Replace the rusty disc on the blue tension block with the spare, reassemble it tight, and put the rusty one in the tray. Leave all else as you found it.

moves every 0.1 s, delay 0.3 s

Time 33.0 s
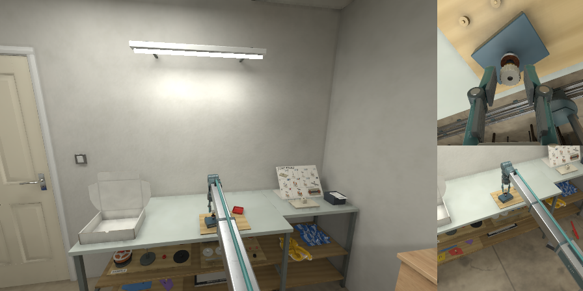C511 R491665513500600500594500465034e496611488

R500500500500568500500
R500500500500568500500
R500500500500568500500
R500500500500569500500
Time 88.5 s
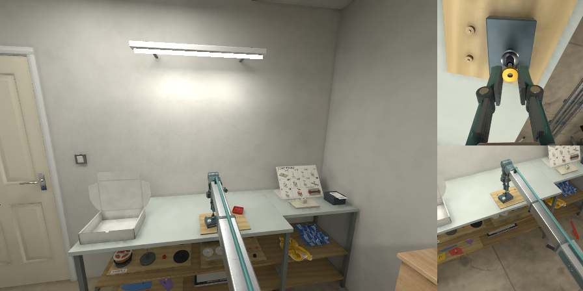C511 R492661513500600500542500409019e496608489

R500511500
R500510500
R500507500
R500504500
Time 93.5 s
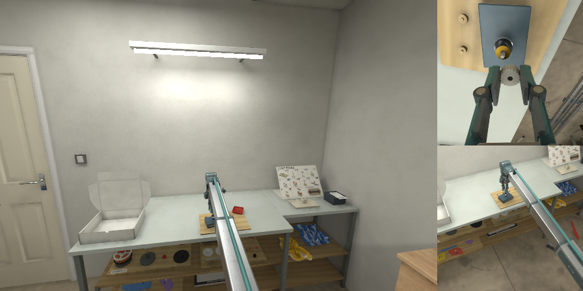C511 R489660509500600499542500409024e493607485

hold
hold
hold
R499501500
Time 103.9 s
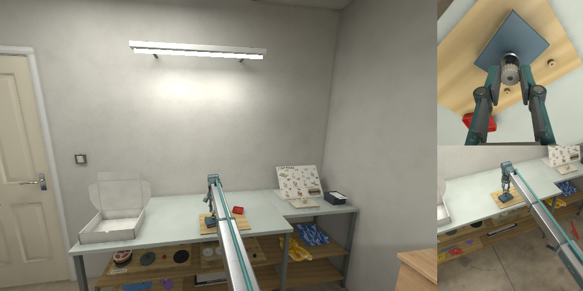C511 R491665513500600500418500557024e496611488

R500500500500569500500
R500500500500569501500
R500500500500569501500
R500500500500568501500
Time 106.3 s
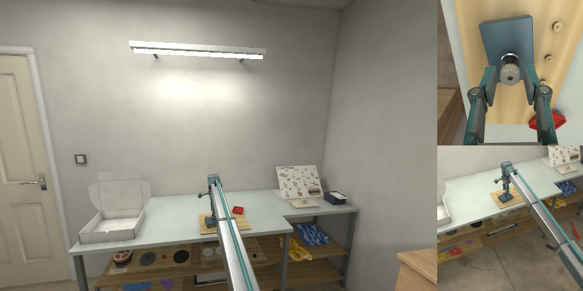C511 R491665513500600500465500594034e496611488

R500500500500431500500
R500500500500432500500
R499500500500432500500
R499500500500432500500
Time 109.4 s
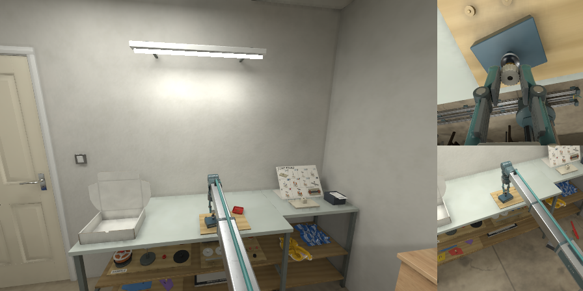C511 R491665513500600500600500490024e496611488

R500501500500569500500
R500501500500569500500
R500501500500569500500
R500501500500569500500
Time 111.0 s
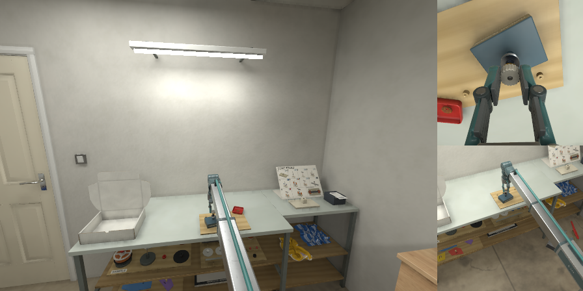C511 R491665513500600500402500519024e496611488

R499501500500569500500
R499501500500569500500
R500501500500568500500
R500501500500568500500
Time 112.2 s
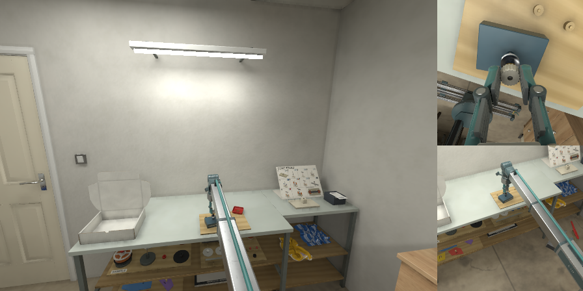C511 R491665513500600500586500551024e496611488

hold
R501500500
hold
hold
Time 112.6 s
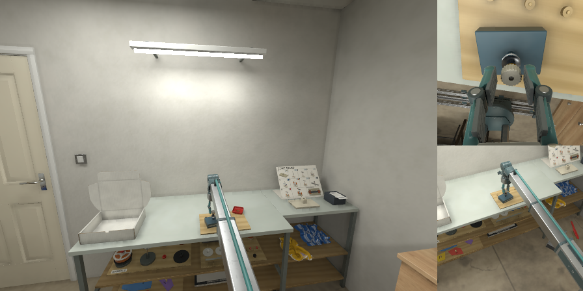C511 R491665513500600500593500537034e495611488

hold
R500500500501477500500
R500500500501454500500
R500500500500437500500
R500500500500433500500
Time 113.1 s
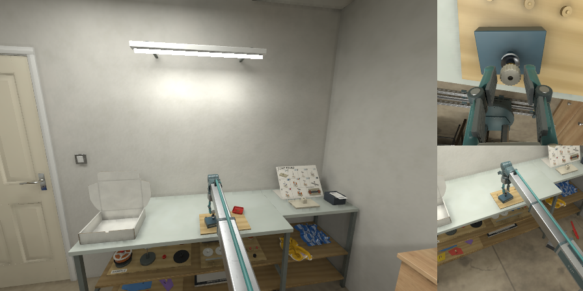C511 R491665513500600500593500537034e496611488

R500500500500432500500
R500500500500432500500
R500500500500432500500
R500500500500432500500
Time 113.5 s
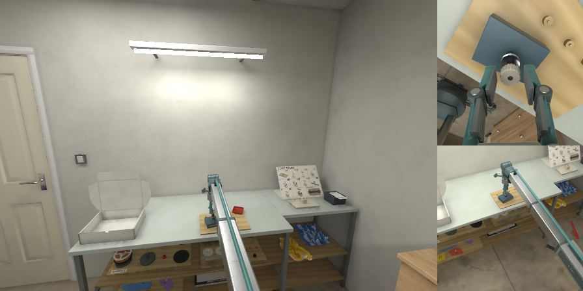C511 R491665513500600500554500584034e496611488

R500500500500431500500
R500500500500431500500
R500500500500431500500
R500500500500432500500
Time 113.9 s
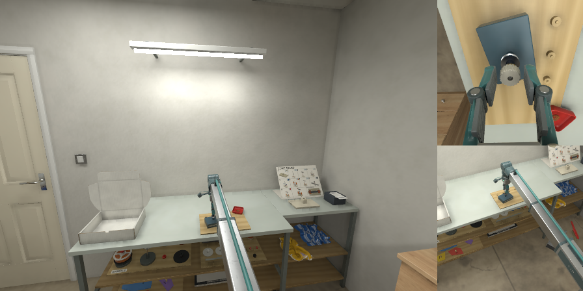C511 R491665513500600500476500597034e496611488

R500500500500432500500
R500500500500432500500
R500500500500431500500
R500501500500431500500
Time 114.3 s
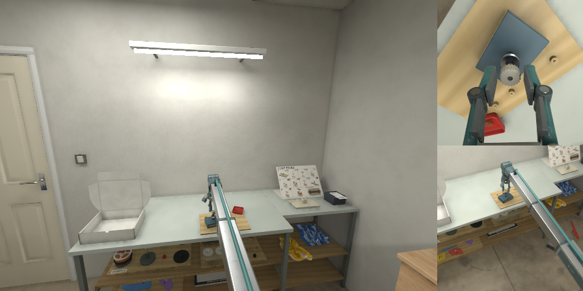C511 R491665513500600500412500548034e496611488

R500501500500432500500
R500500500500432500500
R500500500500432500500
R500500500500431500500
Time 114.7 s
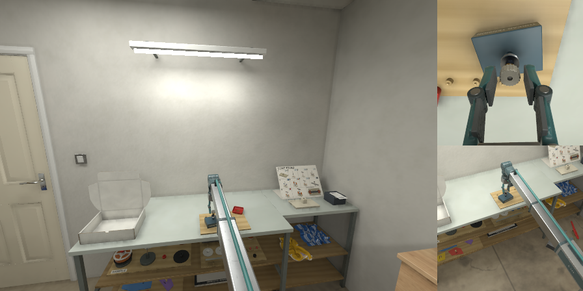C511 R491665513500600500405500469034e496611488

R500500500501431500500
R500500500501431500500
R500500500500432500500
R500500500500432500500
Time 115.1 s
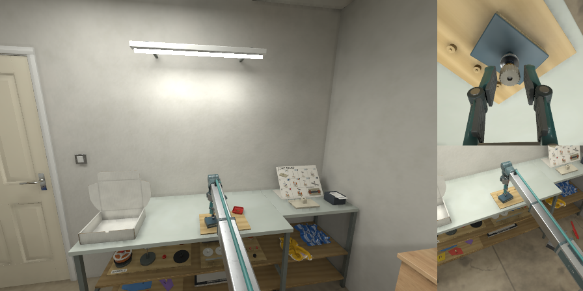C511 R491665513500600500458500409034e496611488

R500500500500432500500
R500500500500431500500
R500500500500431500500
R500500500500434500500
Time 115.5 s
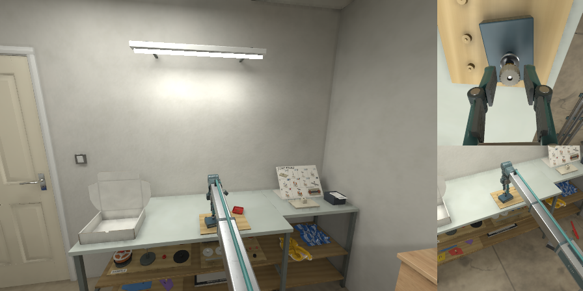C511 R491665513500600500537500407034e496611488

R500500500500449500500
R500500500500466500465
R500500500500481500500
R500500500500490500500
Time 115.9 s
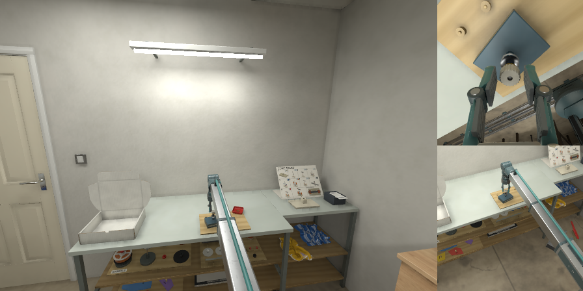C511 R491665513500600500593500464034e496611488

hold
hold
hold
hold
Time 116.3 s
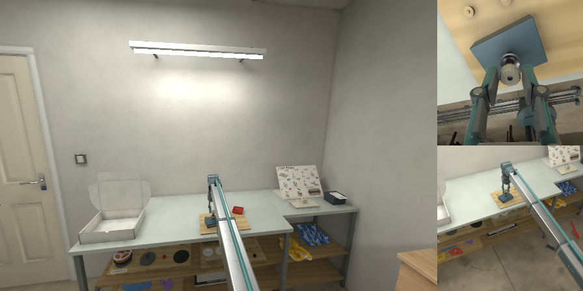C511 R491665513500600500600500495025e496611488

hold
R500500500500523500500
R500500500500546500500
R500500500500563500500
R500500500500567500500
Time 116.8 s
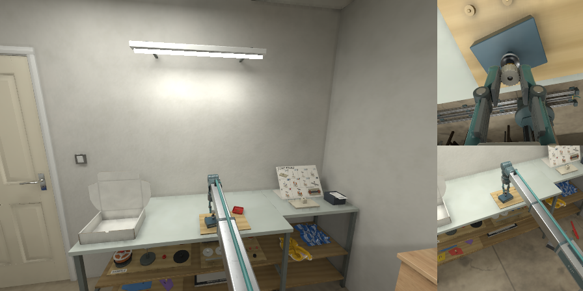C511 R491665513500600500600500496024e496611488

R500500500500568500500
R500500500500569500500
R500500500500569500500
R500500500500569500500
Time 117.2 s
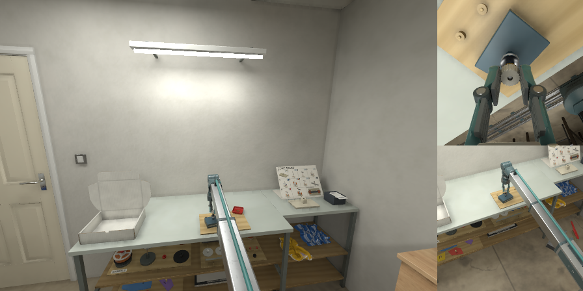C511 R491665513500600500579500438024e496611488

R500500500500569500500
R500500500500569500500
R500500500500569500500
R500500500500568500500
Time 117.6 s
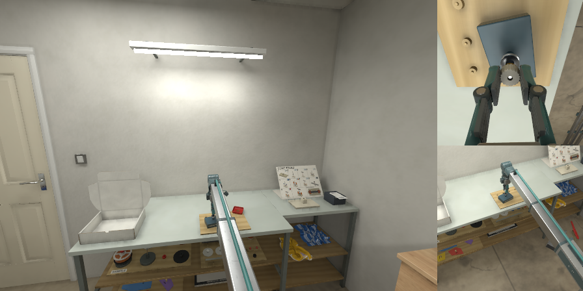C511 R491665513500600500509500400024e496611488

R500500500500568500500
R500500500500569500500
R500500500500569500500
R500500500500569500500
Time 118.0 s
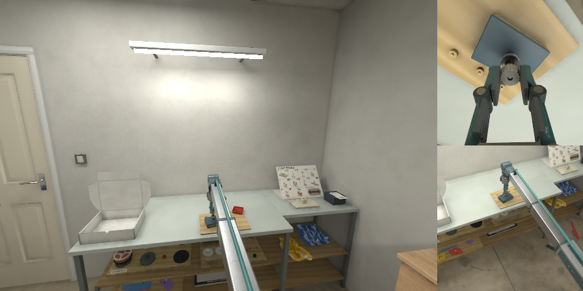C511 R491665513500600500433500426024e496612488

R500500500500569500500
R500500500500569500500
R500500500500569500500
R500500500500569500500
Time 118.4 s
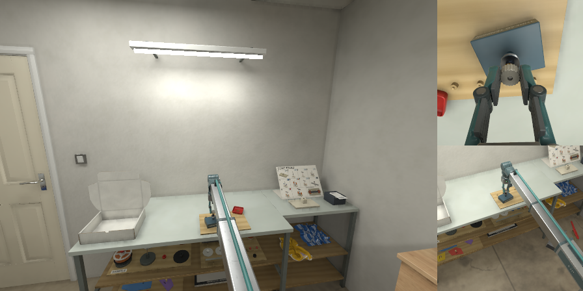C511 R491665513500600500400500499024e496612488

R500500500500569500500
R500500500500569500500
R500500500500568500500
R499500500500568500500
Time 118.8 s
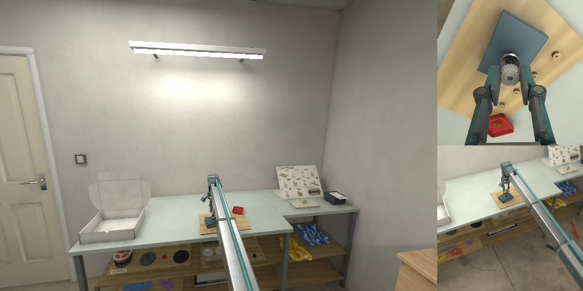C511 R491665513500600500431500573024e496612488

R499500500500569500500
R499500500500569500500
R500500500500569501500
R500500500500566501500
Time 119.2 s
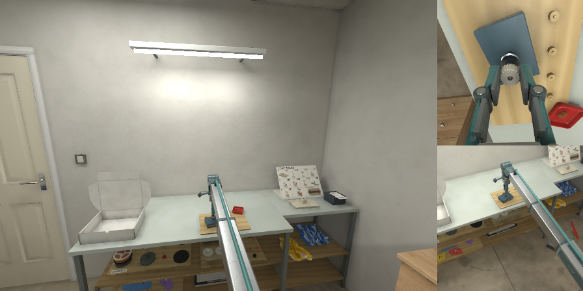C511 R492665513500600500506500600024e495612488

R500500500500552500500
R500500500500534500510
R499500500500517500500
hold
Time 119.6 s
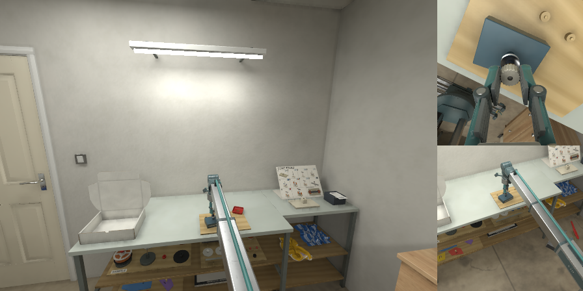C511 R491665513500600500577500564024e496612488

R500500500500502500500
hold
hold
hold
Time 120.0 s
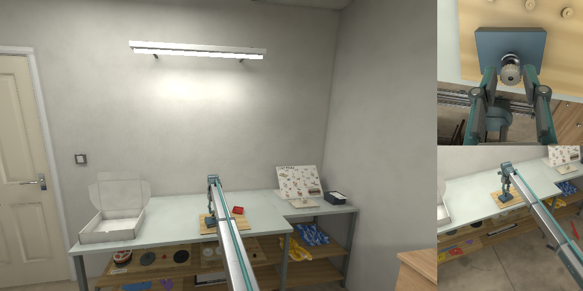C511 R491665513500600500593500538034e495612488

hold
R500500500500479500500
R500500500500458500500
R500500500500442500500
R500500500500437500500
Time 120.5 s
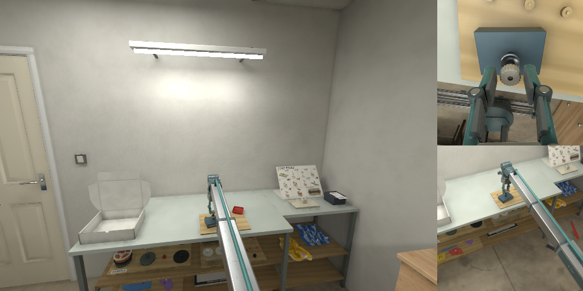C511 R491665513500600500592500538034e496612488

R500500500500436500500
R500500500500436500500
R500500500500436500500
R500500500500436500500
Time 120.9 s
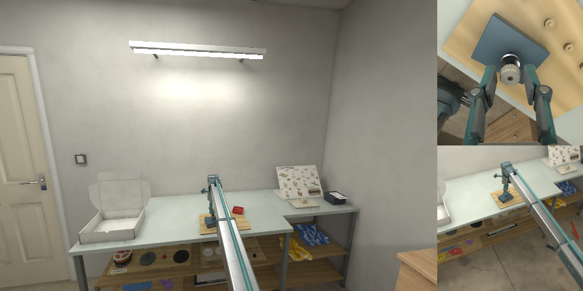C511 R491665513500600500549500587034e496612488

R500500500500436500500
R500500500500436500500
R500500500500436500500
R500500500500436500500
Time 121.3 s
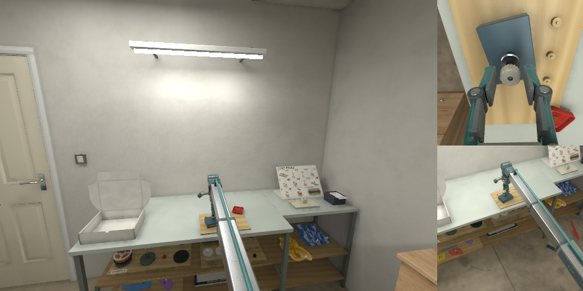C511 R491665513500600500475500597034e496612488

R500500500500436500500
R500500500500436500500
R500500500500436500500
R500500500500436500500
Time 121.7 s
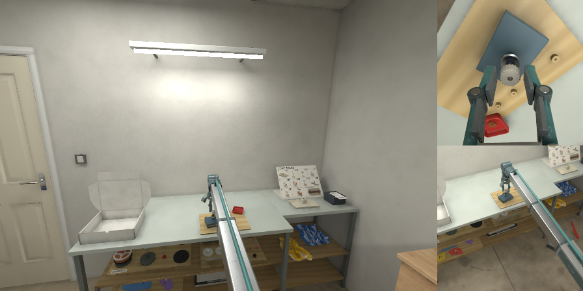C511 R491665513500600500415500553034e496612488

R500500500500436500500
R500500500500437500500
R500500500500437500500
R500500500500436500500
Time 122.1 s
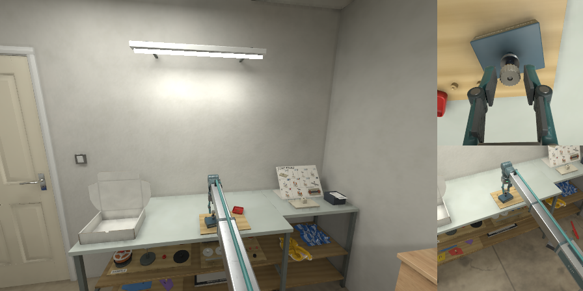C511 R491665513500600500402500479034e496612488

R500500500500436500500
R500500500500436500500
R500500500500436500500
R500500500501439500500
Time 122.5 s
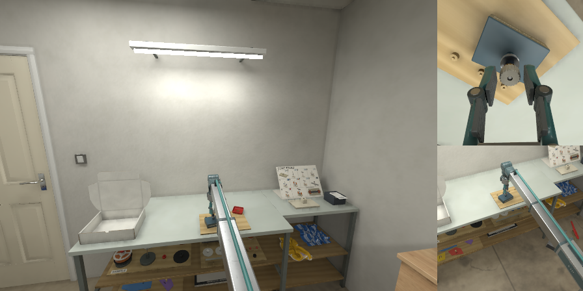C511 R491665513500600500444500417034e496612488

R500500500501452500500
R500500500500468500466
R500500500500482500500
R500500500500491500500
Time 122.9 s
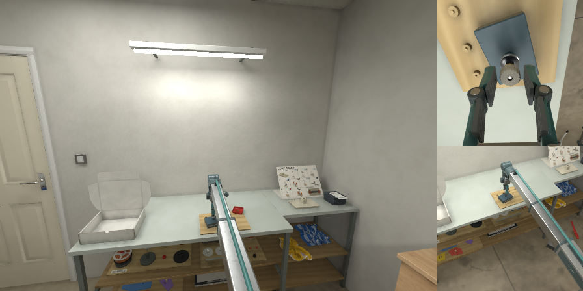C511 R491665513500600500515500401034e496612488

hold
hold
hold
hold
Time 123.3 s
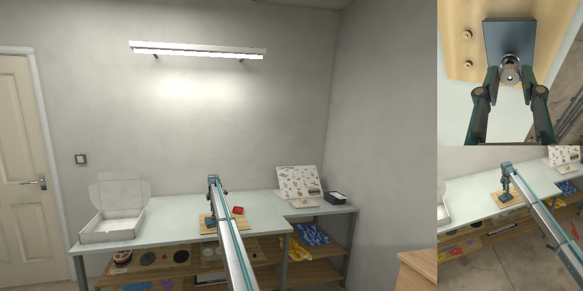C511 R491665513500600500537500407025e496612488

hold
R500500500500521500500
R500500500500542500500
R500500500500558500500
R500500500500563500500
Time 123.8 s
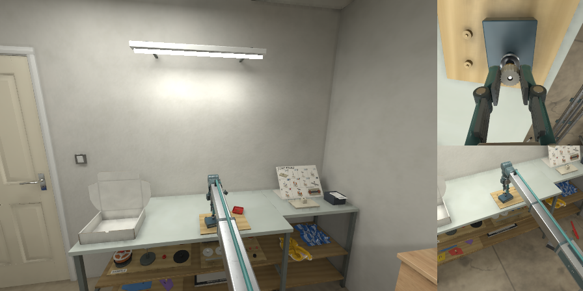C511 R491665513500600500536500407024e496612488

R500500500500564500500
R500500500500564500500
R500500500500564500500
R500500500500564500500
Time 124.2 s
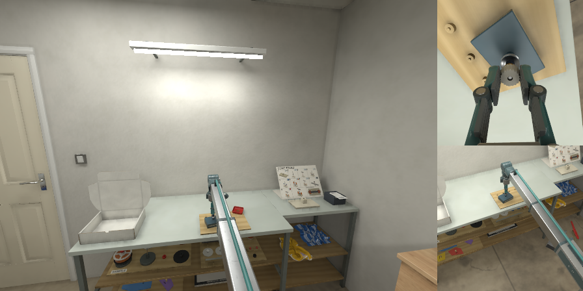C511 R491665513500600500471500404024e496612488

R500500500500565500500
R500500500500565500500
R500500500500565500500
R500500500500564500500
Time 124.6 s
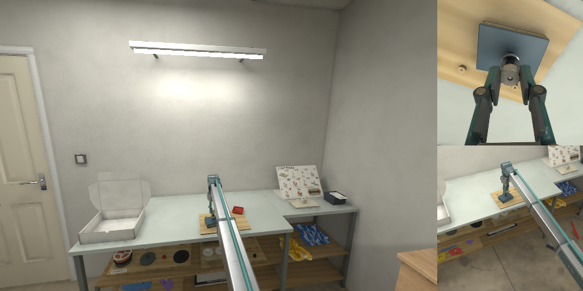C511 R491665513500600500413500451024e496612488

R500500500500564500500
R500500500500564500500
R500500500500564500500
R500500500500564500500
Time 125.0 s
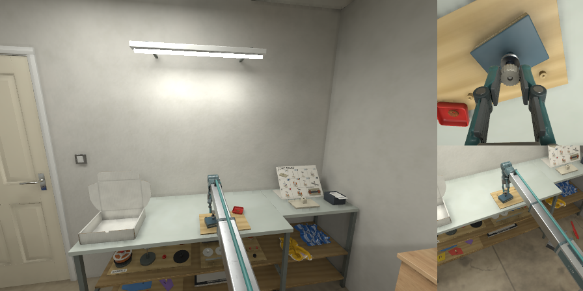C511 R491665513500600500403500526024e495612488

R500500500500564500500
R500500500500565500500
R500500500500565500500
R500500500500565500500
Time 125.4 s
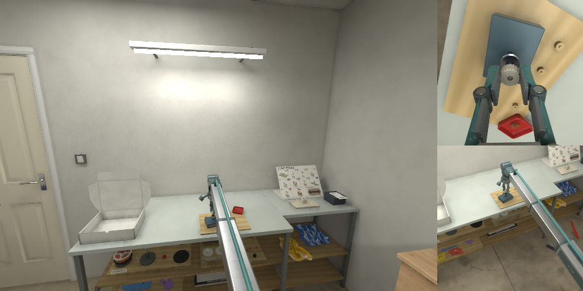C511 R491665513500600500448500586024e495612488

R500500500500565500500
R500500500500565500500
R500500500500565500500
R500500500500562500500
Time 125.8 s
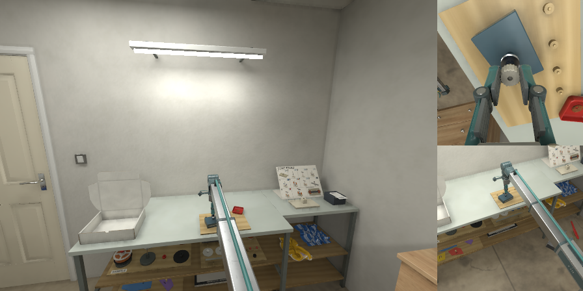C511 R491665513500600500522500598024e495612488

R500500500500549500500
R500500500500533500500
R500500500501517500500
hold
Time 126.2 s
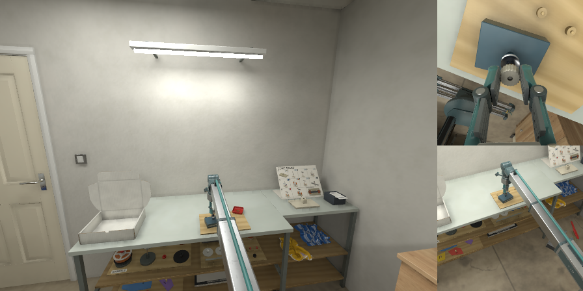C511 R491665513500600500583500556025e496612488

R500500500500502500500
hold
hold
R500500500500501500522
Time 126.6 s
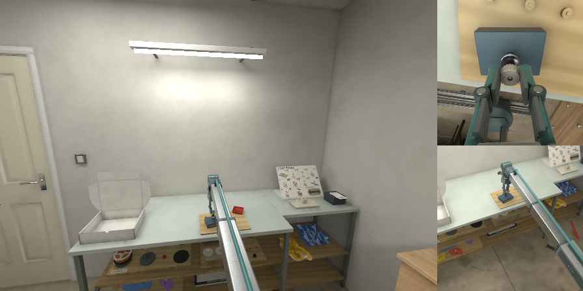C511 R491665513500600500593500538024e496612488

hold
hold
hold
hold
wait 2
